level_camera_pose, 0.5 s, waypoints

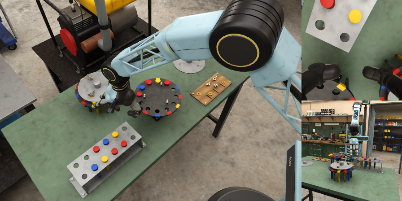R -119 861 573, 0 100 0, -92 0 39, 37, tips 0 -31 158, 30 124 157, 0 29 160, -30 123 158. Base. Camera 1036, 0 80 59, 100 0 0
R470715393500600500408500539037t500500500i500500500m500500500r500500500 B500500500

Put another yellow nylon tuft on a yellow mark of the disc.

R461721373500600500403500525037m500500499r500502497
